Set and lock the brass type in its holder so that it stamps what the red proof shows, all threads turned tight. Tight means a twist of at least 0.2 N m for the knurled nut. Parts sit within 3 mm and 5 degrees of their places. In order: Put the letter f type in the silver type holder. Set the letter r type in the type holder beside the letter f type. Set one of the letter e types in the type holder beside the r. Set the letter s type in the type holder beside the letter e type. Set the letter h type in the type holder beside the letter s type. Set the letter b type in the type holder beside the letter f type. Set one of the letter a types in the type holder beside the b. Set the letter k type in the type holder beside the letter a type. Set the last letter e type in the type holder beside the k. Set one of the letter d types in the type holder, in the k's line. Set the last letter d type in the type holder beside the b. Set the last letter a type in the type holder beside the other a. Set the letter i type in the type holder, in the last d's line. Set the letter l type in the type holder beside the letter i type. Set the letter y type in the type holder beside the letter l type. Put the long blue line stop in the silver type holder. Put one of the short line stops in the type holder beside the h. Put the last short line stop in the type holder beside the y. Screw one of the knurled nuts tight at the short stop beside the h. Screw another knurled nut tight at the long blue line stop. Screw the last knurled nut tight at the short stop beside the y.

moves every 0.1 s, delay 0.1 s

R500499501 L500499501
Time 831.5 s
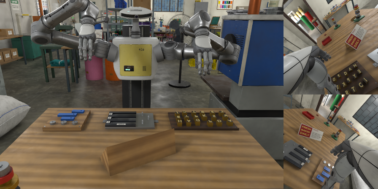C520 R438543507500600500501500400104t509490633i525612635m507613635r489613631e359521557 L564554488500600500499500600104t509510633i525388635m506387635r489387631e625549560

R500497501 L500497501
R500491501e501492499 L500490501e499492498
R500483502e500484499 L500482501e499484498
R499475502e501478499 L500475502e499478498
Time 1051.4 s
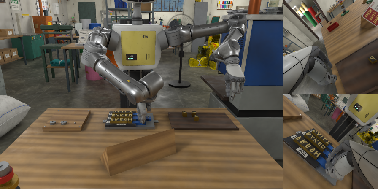C520 R500610471500600502492498600016t516535633i527566635m506567634r489547560e441540494 L604586487499600500493500600014t515471634i516427636m507453580r489457571e641509589

R498499501500517499500t503537482
R498499502500517499500t503537482
R498498502500517500500t503536483e484500501
R498498502500517500500t503536482
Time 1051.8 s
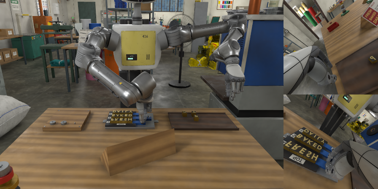C520 R500610471500600502517498599016t516535633i527566635m506567634r489547560e434541494 L604586487499600500493500600014t515471634i516427636m507453580r489457571e641509589

R498499502500517500500t503537482
R498499502500517499500t503537482
R498499502500516499500t503537482
R498498502500511499500t503537482
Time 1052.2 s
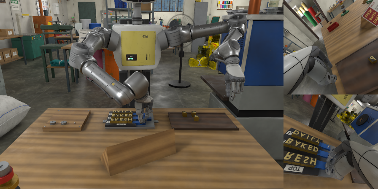C520 R500610471500600502543498590016t516535633i527566635m506567634r489547560e427541495 L604586487499600500493500600014t515471634i516427636m507453580r489457571e641509589

Rt503537482
Rt503537482
Rt503537482
Rt502528489i496485495m500488495
Rt500510497i498495498m500496498
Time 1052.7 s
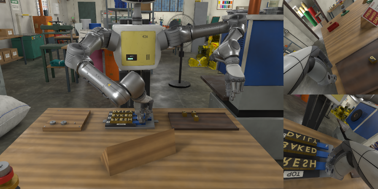C520 R500610471501600502546498589016t516534633i528566635m506567634r489547560e425541495 L604586487499600500493500600014t515471634i516427636m507453580r489457571e641509589

R498498502500498500500t500499500i500501500m500501500
R499496502499484500500
R499494501499468500500i500501500
R500495501500460500500t500500499i500501500m500500499
R501498501500458501500t500498500i500503500m500503500
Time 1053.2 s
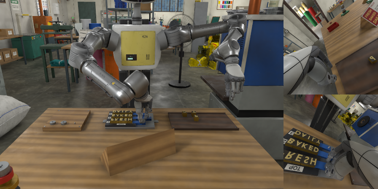C520 R500608471501600502517498598019t516533633i527567635m506568634r489547560e436540494 L604586487500600500493500600014t515471634i516427636m507453580r489457571e641509589

R500499501499458501500t499495500i500506500m500505500r500498504
R500499501499461501500i499505500m501504501r500497507
R499499501500475501500t499497501r500497507
Ri499501500r500499506
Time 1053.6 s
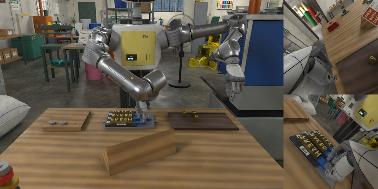C520 R500608471500600502462498593029t515528633i527573635m506573635r489544566e449537495 L604586487500600500493500600014t515471634i516427636m507453580r489457571e641509589

Rr500500504
Ri499500500
Rt500503500i499499500m500499500r500500502
R499501502t501506500i500496500m500496500r500500501
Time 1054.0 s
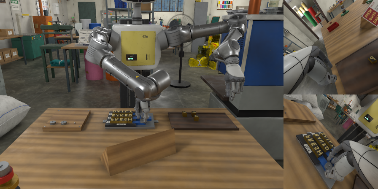C520 R500608471499600502459498591030t515527634i526573635m507573635r489544571e450536495 L604586487500600500493500600014t515471634i516427636m507453580r489457571e641509589

R499504502m500496500
Rt501505500i500496500m500496500
Rt500499500i500496500m500496500
Ri500496500m500501500
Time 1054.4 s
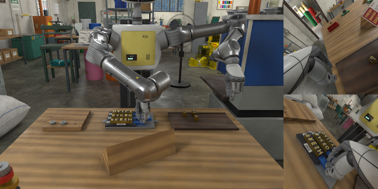C520 R500609471499600502459498591021t515532635i526569635m507569635r489544571e450537495 L604586487500600500493500600014t515471634i516427636m507453580r489457571e641509589

Rt501509498i499497499m500497499
R499500501500504500500t503526492i498491497m500490496r500500497
R499500501500509500500t505538484i497485494m499483493
R499499501500514500500t504532487i498486495m499486494r500500497
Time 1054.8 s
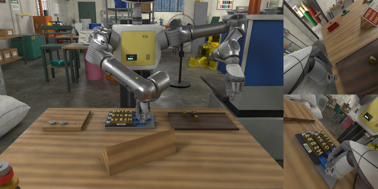C520 R500610471499600502465498594017t516535634i526568635m507568635r489544569e449538495 L604586487499600500493500600014t515471634i516427636m507453580r489457571e641509589

R498499502500516499500t504534485i498484494m499485493r500500497
R498499502500518499500t504537482i497482493m500483492r500500497
R498499502500518500500t505539481i496482493m500482491r500500497
R498499502500518500500t505539481r500501497
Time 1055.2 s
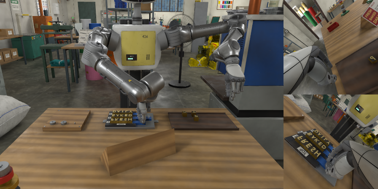C520 R500610471499600502491498600016t516535634i526567635m507568635r489544565e443539494 L604586487499600500493500600014t515471634i516427636m507453580r489457571e641509589

R498499502500518500500t505539481r500501497
R498499502500519499500t505539480r500501497
R498499502500519499500t505539480
R498499502500519500500t505539480r500501498
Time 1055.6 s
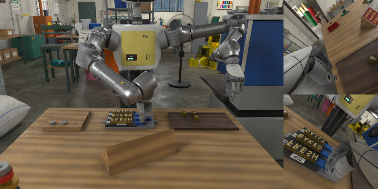C520 R500610471500600502517498599016t516534634i526566635m508568635r489545561e436541494 L604586487499600500493500600014t515471634i516427636m507453580r489457571e641509589

R498499502500518500500t505539481
R498499502500512499500t505540480r500502499
Rt505539481i497484494m498480491
R501499501t505539481i497485494m498480490
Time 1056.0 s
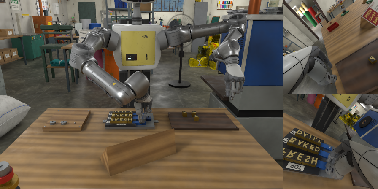C520 R499610471501600502530498595016t516535634i526565634m508569635r489547560e430542494 L603586487500600500493500600014t515471634i516427636m507453580r489457571e641509589

Rt505539481i497486494
R501499501500501500500t505539481
R501499501500503500500t505539481
R501499501500507500500t505539481
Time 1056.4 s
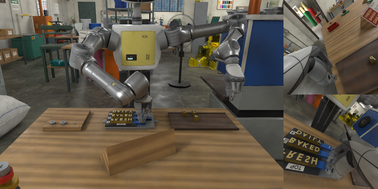C520 R499610471500600502532498595016t516535634i526565634m507569635r489547560e430542494 L604586487500600500493500600014t515471634i516427636m507453580r489457571e641509589

R501499501500511500500t505539481
R501498501500514499500t505539481m498479490
R501498501500510499500t505539481
Rt505539481
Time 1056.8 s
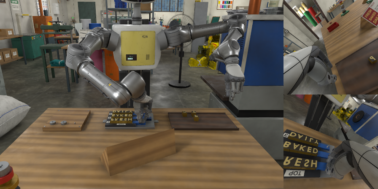C520 R499610471501600502545498589015t516535634i526564634m506569635r489547560e425542495 L603586487500600500493500600014t515471634i516427636m507453580r489457571e641509589

Rt505538481
Rt504538481
Rt503530487i498490496m500484493
Rt501510497i499496499m500494498
Rt500499500i500501500m501500500
Rm500501500
Ri499501500m500501500
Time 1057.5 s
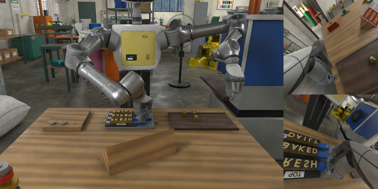C520 R500609471501600502546498589019t516533634i527566634m506570635r489547560e425542495 L604586487500600500493500600014t515471634i516427636m507453580r489457571e641509589

R500496500t500501500i499500500m500501500
R499492501t500499500i500502500m500503500
R497486501t499495499i500506500m500505500r500498503
R494484501499499500500i500507500m501504500r500497507
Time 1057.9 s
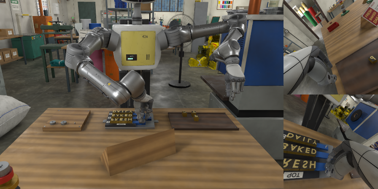C520 R500608471501600502546498589022t515532634i526568635m505572635r489547560e424540495 L604586487499600500493500600014t515471634i516427636m507453580r489457571e641509589

R487488500500492500500t499497500i499504501m501501500r500497507
R476494500500482500500m501499500r500499506
R455496498500468500500r500500504
R436495498500455500500r500500503e492482500
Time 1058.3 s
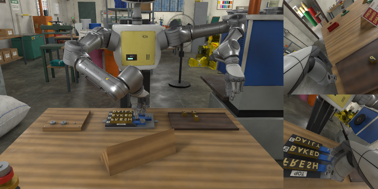C520 R492603471501600501529498596030t515527634i526574636m507574635r489544569e422537495 L604586487499600500493500600014t515471634i516427636m507453580r489457571e641509589

R425494497500448501500
R424495497500447501500e481470503
R424497498500447502500e477468505
R423499498500447502500e470468509
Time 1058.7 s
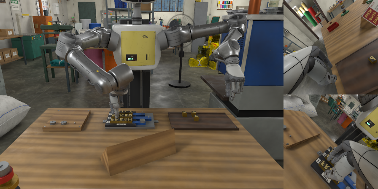C520 R458602469501600501449500586030t515527634i525573636m507574635r489544571e412525496 L604586487499600500493500600014t515471634i516427636m507453580r489457571e641509589

R423502497500447502500e462472514
R423505497500447502500e456476519
R425505497500448502500e453476524
R430505498500451501500
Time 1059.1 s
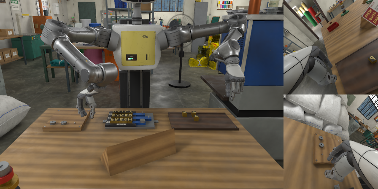C520 R430603467499600500406499535030t515527634i525573636m507574635r489544571e392513504 L604586487499600500493500600014t515471634i516427636m507453580r489457571e641509589

R448504500500463501500
R467503500500477501500
R485501500500489501500
R495500500500496501500
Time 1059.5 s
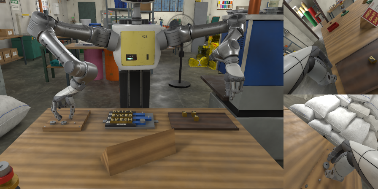C520 R411605466499600500401499488030t515527634i525573636m507574635r489544571e380509513 L603586487500600500493500600014t515471634i516427636m507453580r489457571e641509589

hold
hold
R500504502
R501509501
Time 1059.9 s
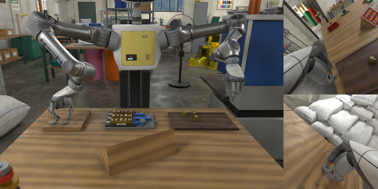C520 R411605466498600500401498487030t515527634i525573636m507574635r489544571e380509512 L604586487500600500493500600014t515471634i516427636m507453580r489457571e641509589

R501511501
R501510500
R500507501
R499503501
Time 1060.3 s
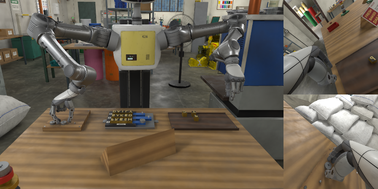C520 R411610466498600500401498487030t515528634i525573636m507574635r489544571e381511511 L604586487500600500493500600014t515471634i516427636m507453580r489457571e641509589

hold
R499502501
hold
R499502501499500501500
hold
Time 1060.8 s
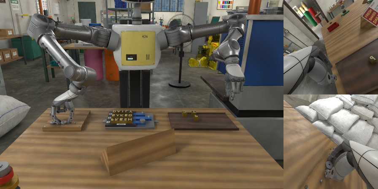C520 R412610466498600499401498487029t515528634i525573636m507574635r489544571e381511511 L604586487500600500493500600014t515471634i516427636m507453580r489457571e641509589

hold
Rt500500501i500498500m500499500
Rt501503501i500494500m500495500
R498501501t501504500
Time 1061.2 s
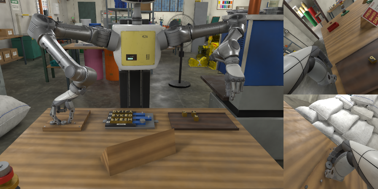C520 R412610466498600499401498487027t515528634i526571636m507572635r489544571e381511511 L604586487500600500493500600014t515471634i516427636m507453580r489457571e641509589

R498501501t501505500i500494500m500495500
Rt501506500i500499500m500495500
Rt501506500m500499500
R499501501t501507499i500500499m500501499
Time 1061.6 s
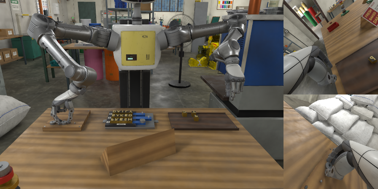C520 R411610466498600499401498487022t515530635i526569636m507568636r489544571e381511511 L604586487500600500493500600014t515471634i516427636m507453580r489457571e641509589

Rt501506499i500496499m500497499
Rt501511497i499493498m500493498r500500499
Rt502517495i498490497m500490497r500500497
Rt502519494i498490497m499490496
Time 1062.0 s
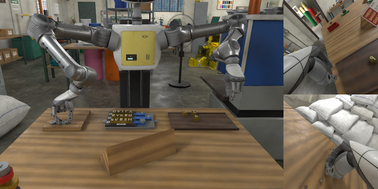C520 R411610466498600499401498487018t516532635i526567635m507567635r489544570e381511511 L604586487500600500493500600014t515471634i516427636m507453580r489457571e641509589

Rt502519494r500500497
R499499501t502518494r500500497
R499496501t501518494r500500497
R499489501t501518494r500500497
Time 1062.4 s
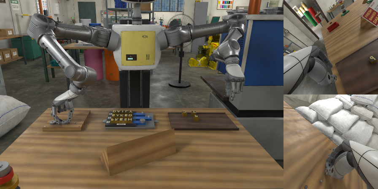C520 R411609466498600499401498487017t516533634i526567635m506567635r489544565e381511511 L603586487500600500493500600014t515471634i516427636m507453580r489457571e641509589

R499483501t501518495r500501497
R501480501t501517495r500501497
R505480502500499500500t501518495
R511486503500493500500t501518495r500501498
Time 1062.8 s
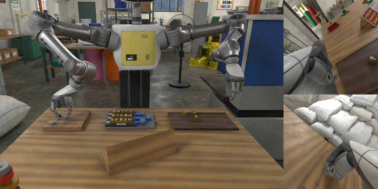C520 R412602466498600499401498487018t516533634i526567635m506567635r489545562e380507513 L603586487500600500493500600014t515471634i516427636m507453580r489457571e641509589

R520495504500485500500t501518495
R540498507500472500500t501518494r500501499e514493492
R558498510500461500500t500518494r500501499e522491488
R567498512500456500500t500518494e526493486
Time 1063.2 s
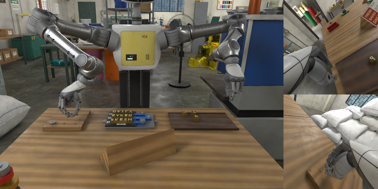C520 R428601468498600498413497451017t516533634i526567635m506567635r489546560e385504510 L603586487500600500493500600014t515471634i516427636m507453580r489457571e641509589

R568499513500455500500t500518495e525494487
R568500513500454499500t500518495e525495488
R567502512500454499500t500518495e524496489
R567502512500455499500t500518494
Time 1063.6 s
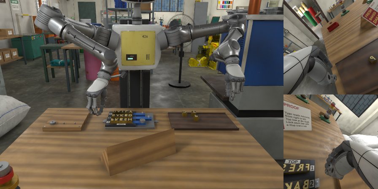C520 R457601474499600498463497407018t516533635i526567635m506567635r489546560e396501505 L604586487500600500493500600014t515471634i516427636m507453580r489457571e641509589

R567503512500455499500t500518494
R567504512500454498500t500518494
R567505512501454498500t500518494
R566505511501455498500t499518495e530501490
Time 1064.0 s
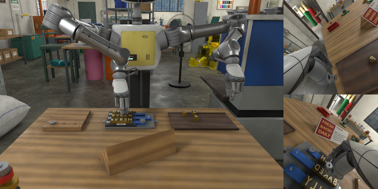C520 R486603479500600498528498404017t516533634i526567635m506567635r489546560e408502501 L604586487500600500493500600014t515471634i516427636m507453580r489457571e641509589

R561505509500459498500t499518495e534499491
R546503507500469498500t499518495
R528502505500480498500t499518494
R512500502500491498500t499518494
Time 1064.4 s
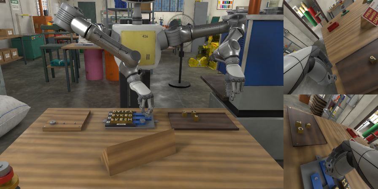C520 R507605483502600499570498429017t516533634i526567635m506567635r489546560e420500498 L604586487499600500493500600014t515471634i516427636m507453580r489457571e641509589

Rt499518494
R498499500500500499500t499518494
R499499500t499518494
Rt499518495
